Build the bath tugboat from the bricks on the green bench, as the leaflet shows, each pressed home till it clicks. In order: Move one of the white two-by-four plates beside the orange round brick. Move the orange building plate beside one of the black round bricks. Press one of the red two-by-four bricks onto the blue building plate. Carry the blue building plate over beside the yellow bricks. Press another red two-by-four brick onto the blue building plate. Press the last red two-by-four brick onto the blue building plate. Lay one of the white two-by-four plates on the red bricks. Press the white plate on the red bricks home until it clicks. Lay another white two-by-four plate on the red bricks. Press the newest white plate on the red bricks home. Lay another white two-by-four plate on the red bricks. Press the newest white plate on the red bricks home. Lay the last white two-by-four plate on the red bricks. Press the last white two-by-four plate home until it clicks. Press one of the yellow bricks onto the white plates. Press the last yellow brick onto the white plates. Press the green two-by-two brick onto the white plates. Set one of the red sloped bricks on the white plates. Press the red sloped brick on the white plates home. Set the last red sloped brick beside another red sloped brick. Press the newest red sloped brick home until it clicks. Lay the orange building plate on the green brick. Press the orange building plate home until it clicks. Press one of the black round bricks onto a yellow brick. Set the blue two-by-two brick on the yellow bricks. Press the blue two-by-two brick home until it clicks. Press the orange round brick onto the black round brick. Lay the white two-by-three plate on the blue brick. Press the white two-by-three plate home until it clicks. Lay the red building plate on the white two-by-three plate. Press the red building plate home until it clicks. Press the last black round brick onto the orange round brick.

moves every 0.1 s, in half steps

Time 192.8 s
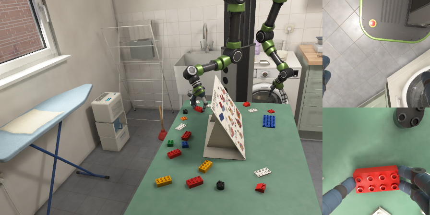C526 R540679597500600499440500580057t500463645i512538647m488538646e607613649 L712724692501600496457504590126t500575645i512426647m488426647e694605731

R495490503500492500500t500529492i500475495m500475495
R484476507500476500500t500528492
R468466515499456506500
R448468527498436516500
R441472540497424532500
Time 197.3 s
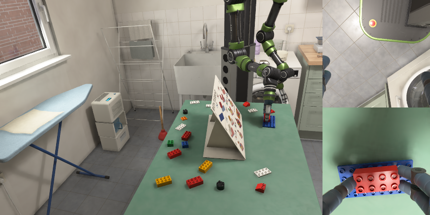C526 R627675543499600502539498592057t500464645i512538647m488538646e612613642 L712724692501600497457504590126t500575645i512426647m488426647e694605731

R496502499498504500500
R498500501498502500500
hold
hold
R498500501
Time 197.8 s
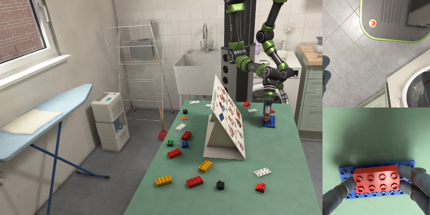C526 R627676543500600501540499592057t500464645i512538647m488538646e612613642 L712725692501600496457504590126t500575645i512426647m488426647e694605731

R497502503500500498500
hold
R500504502
R500504502
R500506500
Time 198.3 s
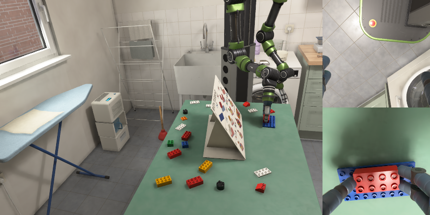C526 R626677544500600502540498592057t500464645i512538647m488538646e612613642 L712725692501600496457504590126t500575645i512426647m488426647e694605731

R500506502
R500506502
hold
hold
R500516502
R500526502
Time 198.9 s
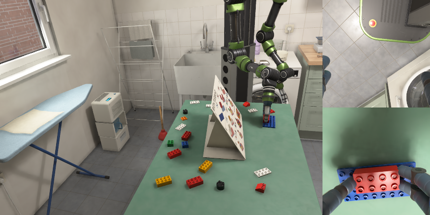C526 R626677543500600501540499592057t500464645i512538646m488538646e612613642 L712725692501600496457504590126t500575645i512426647m488426647e694605731

R500536502t500527493i500474494m500475494
R500544502t500528492i500475495m500476495
R500542502
hold
hold
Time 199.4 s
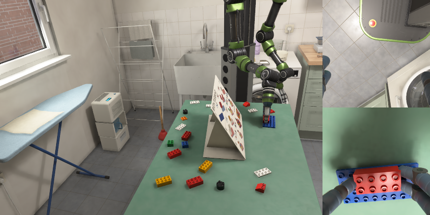C526 R626678543501600500540499592057t500465644i512539646m488539646e612612641 L712725693501600496457504590126t500575645i512426647m488426647e694605731

hold
R499522504
R499506504
R499498504
R499492504
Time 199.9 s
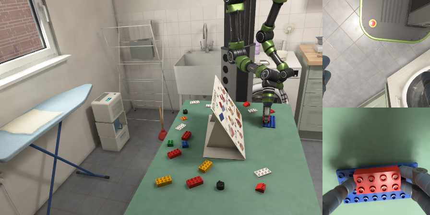C526 R626678543501600501540498592057t500465644i512539646m488539646e612613642 L712725692501600496457504590126t500575645i512426647m488426647e694605731

R499484504
R501474506500502500500
R497462520499508498500
R495450538495520495500
R487442563492540490500
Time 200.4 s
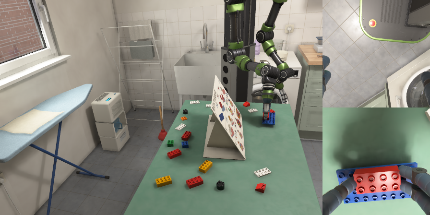C526 R626672546502600501544499590057t500465644i512539646m488539646e611613645 L712724692501600497457504590126t500575645i512426647m488426647e694605731

R482434584492560484500
R480434594491574479500
R477434595491580475500
R478432593494582474500
R476432593496578472500
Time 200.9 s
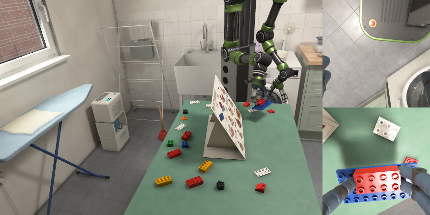C526 R622659564514598490581494558057t500465644i512539646m488539646e607612663 L712724692501600496457504590126t500575645i512426647m488426647e694605731

R478434585500566475500
R481444573501550480500
R488462549501530488500
R494482525
hold
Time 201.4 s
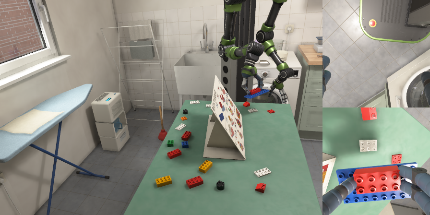C526 R619648577522596482595483528057t500465644i512539646m488539646e604610674 L712724692501600496457504590126t500575645i512426647m488426647e694605731

hold
hold
hold
hold
hold
B497498502
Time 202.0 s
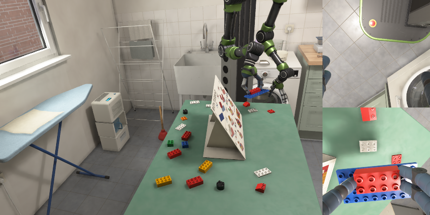C526 R619648577522596482595483527057t500465644i512539646m488539646e604610674 L712724692501600496457504590126t500575645i512426647m488426647e694605731

B492496506
B485492511
R495498505500500498500 B479489515
R494498507 B473485519
B467482524
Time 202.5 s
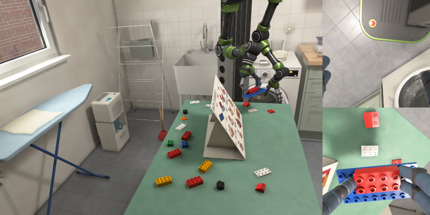C526 R617648581523596484593483531057t500465644i512539646m488539646e598610678 L705725700501600497454503589126t500575645i512426647m488426647e684605738

B462478528
R498500500 B457475532
B453473535
B448471538
B445468541
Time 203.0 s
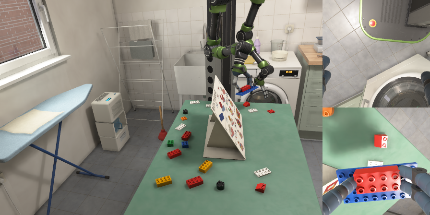C526 R608648592525596487589482542057t500465644i512539646m488539646e578610685 L682725720502600497444504583126t500575645i512426647m488426647e657605756

B441466543
B439464545
B436463547
B435461549
B434461549
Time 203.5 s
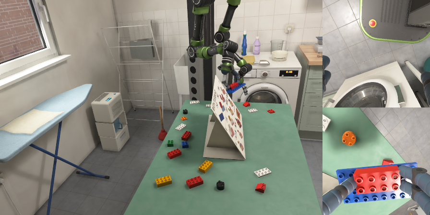C526 R593648606527596491581482556057t500465644i512539646m488539646e549610693 L645725744502600497431504572126t500575645i512426647m488426647e616605776

B434461549
B433461549
B434461549
B435462548
B437463547
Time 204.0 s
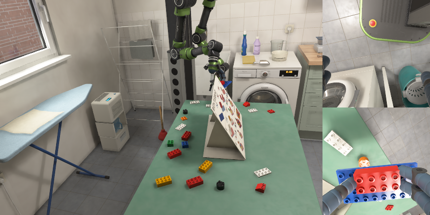C526 R575648618528596496570482569057t500465644i512539646m488539646e517610696 L603725763503600497420504559126t500575645i512426647m488426647e568605789

B439465545
B443466543
B446468540
B449471538
B453474534
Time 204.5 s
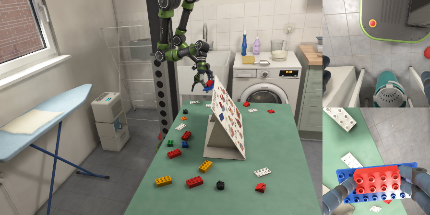C526 R559648625529596500559482579057t500465644i512539646m488539646e489610694 L564724773503600498412504547126t500575645i512426647m488426647e526605793

B459477531
B464479527
B469483523
B474486518
B481490514
